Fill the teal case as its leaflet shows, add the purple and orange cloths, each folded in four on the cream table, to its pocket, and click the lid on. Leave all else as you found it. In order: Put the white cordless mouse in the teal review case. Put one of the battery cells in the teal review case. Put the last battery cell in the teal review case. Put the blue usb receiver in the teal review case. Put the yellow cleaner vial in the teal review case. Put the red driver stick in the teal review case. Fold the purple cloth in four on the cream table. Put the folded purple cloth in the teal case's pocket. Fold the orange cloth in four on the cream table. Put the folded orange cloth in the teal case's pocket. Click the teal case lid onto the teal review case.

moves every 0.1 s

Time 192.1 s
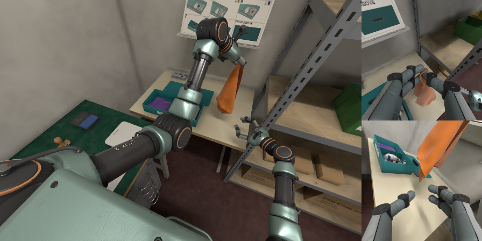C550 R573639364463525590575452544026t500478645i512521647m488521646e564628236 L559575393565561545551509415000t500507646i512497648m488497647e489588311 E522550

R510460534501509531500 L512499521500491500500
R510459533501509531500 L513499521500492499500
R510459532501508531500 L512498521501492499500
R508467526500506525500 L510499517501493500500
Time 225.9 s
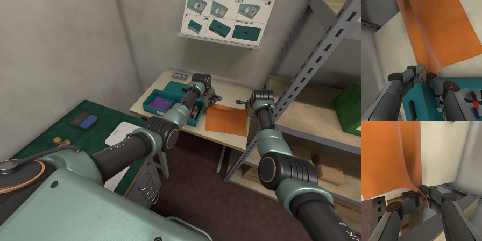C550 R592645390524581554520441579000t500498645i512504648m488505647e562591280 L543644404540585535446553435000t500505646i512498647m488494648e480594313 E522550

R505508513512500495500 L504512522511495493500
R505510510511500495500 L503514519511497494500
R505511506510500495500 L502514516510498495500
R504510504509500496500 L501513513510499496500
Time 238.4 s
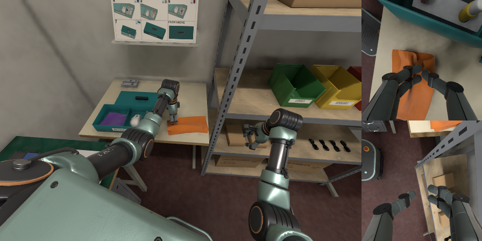C550 R578648342489595528522475594024t500479646i512520646m488520647e558619255 L485664385501600496479504598001t500510645i512491646m488492646e458607312 E522550

L500513499
L500507499501500500500
hold
hold
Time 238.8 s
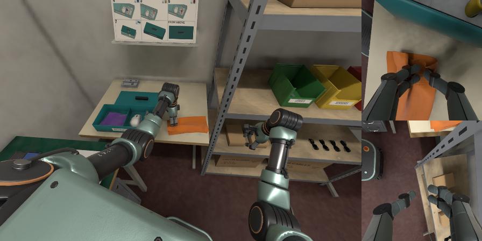C550 R578648342489595528522475594024t500479646i512520646m488520647e558619255 L485668386501600497479503598005t500511645i512490647m488490647e458608312 E522550

hold
L500500498t500505500i500496500m500495500
L500499497t500515500i500487500m500487500
L500499497t500526500i500479500m500479500
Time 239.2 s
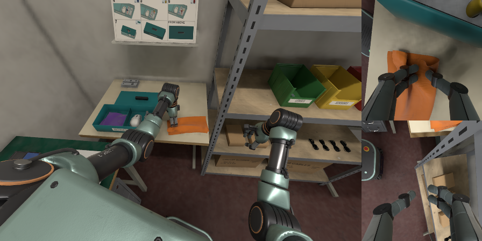C550 R578648342489595528522475594024t500479646i512520646m488520647e558619255 L485668385501600497479503598020t500520645i512483647m488483647e458608312 E522550

Lt500533498i500476500m500476500
L500500498t500529498m500483500
L500499497t500511499
Lt500496501
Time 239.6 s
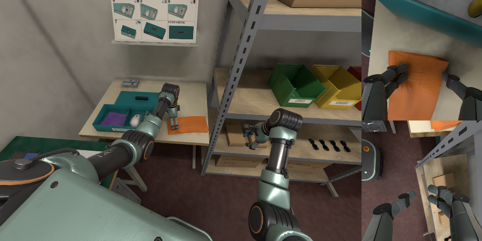C550 R578648342489595528522475594024t500479646i512520646m488520647e558619255 L485668385501600497479503598068t500548644i512463647m488463647e458608311 E522550

Li500505500m500505500
L501499498t500488501i500510499m500510499
L501499497t500484499i500515498m500515498
hold
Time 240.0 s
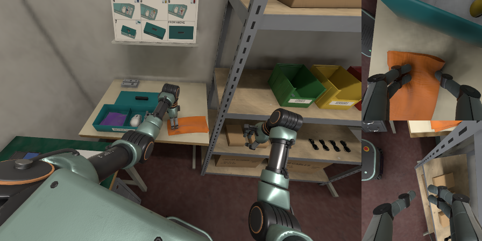C550 R578648342489595528522475594024t500479646i512520646m488520647e558619255 L485668384501600497479503598041t500532645i512474645m488474646e458609311 E522550

Lt500492499i500508499m500508499
L500498498t500504501i500491501m500491501
Lt500511502i500485502m500484502
L500499497t500510501
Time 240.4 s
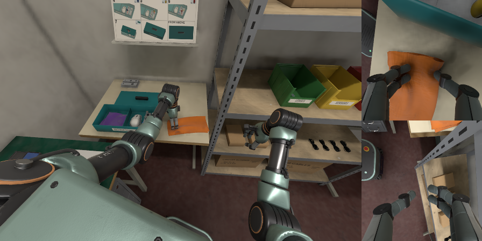C550 R578648342489595528522475594024t500479646i512520646m488520647e558619255 L485668384501600497479503598046t500533645i512470646m488470646e458609310 E522550

hold
L500499497
Lt500501500
hold
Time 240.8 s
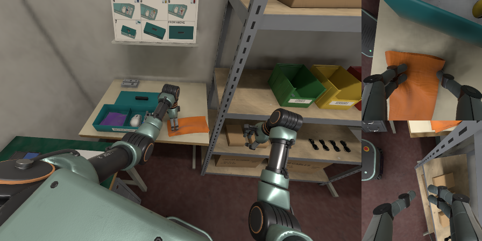C550 R578648342489595528522475594024t500479646i512520646m488520647e558619255 L486668383501600497479503598059t500539645i512463647m488462647e458610310 E522550

L500499498
hold
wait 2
L500489499
L501479499500497500500
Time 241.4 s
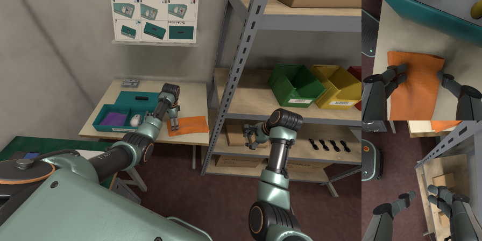C550 R578648342489595528522475594024t500479646i512520646m488520647e558619255 L486665383501600497479503598059t500539645i512463647m488462647e458610309 E522550

L504476499500488500500
L507480498500478500500
L510483498500472500500
L511485498500469500500
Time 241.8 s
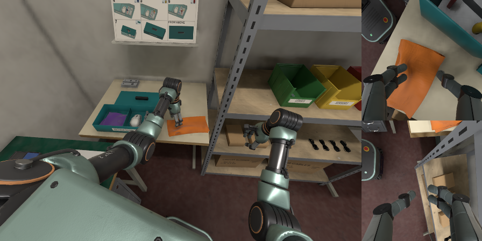C550 R578648342489595528522475594024t500479646i512520646m488520647e558619255 L489658383502600498449503586059t500539645i512463647m488462647e460609310 E522550

L512488498500469500500
L513491497500469500500
L515494497500469500500
L516496497500469500500
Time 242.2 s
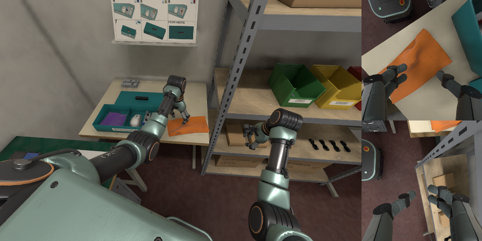C550 R578648342489595528522475594024t500479646i512520646m488520647e558619255 L494655382503600498420503560059t500539645i512463647m488462647e463608310 E522550

L516497497500469500500
L516496497500468500500
L516496498500469500500
L515496498500470500500
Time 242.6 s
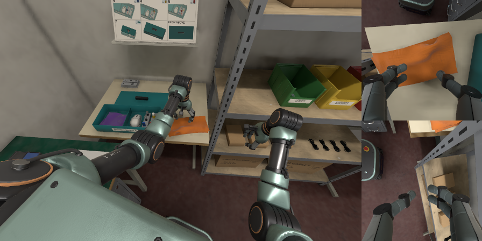C550 R578648342489595528522475594024t500479646i512520646m488520647e558619255 L500654382503600500402503519059t500539645i512463647m488462647e468607309 E522550

L512497497500476500500
L509498498500483500500
L504498498500491499500
hold
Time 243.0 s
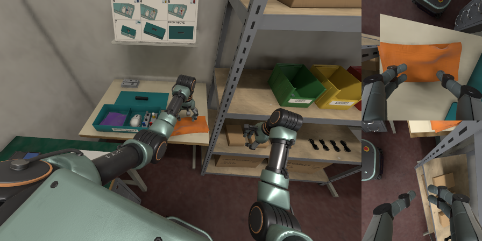C550 R578648342489595528522475594024t500479646i512520646m488520647e558619255 L504653381503600500400503493059t500539645i512463647m488462647e470606309 E522550

L499499499
hold
L500501499
L501511499500499501500
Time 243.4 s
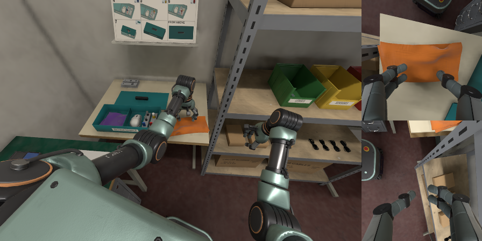C550 R578648342489595528522475594024t500479646i512520646m488520647e558619255 L505654381504600500400504493059t500539645i512463647m488462647e470606309 E522550

L502523499500497501500
L502529498500497501500
L501529498500497501500
L500523498
